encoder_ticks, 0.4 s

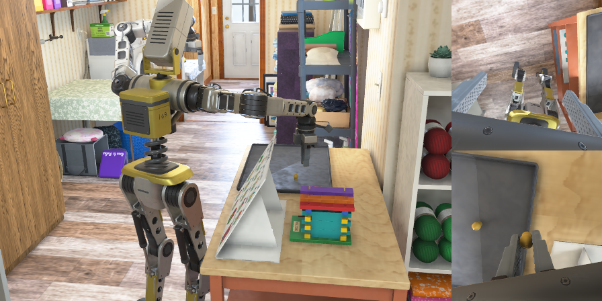R joints 73 120 -86 113 -86 76 38, 200 -545 128, 0 0 -100, -71 -70 0, 17. L joints 142 33 -110 96 -47 97 -122, 380 133 404, 0 0 -100, 0 -100 0, 110. Torso joints 471. Base. Camera -1381 -1289 797, 77 54 -34, 57 -82 -3
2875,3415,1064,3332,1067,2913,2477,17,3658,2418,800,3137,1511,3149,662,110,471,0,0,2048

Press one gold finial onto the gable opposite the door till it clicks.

2875,3480,1131,3128,1133,3008,2300,0,3658,2418,800,3137,1511,3149,662,110,470,0,0,2048
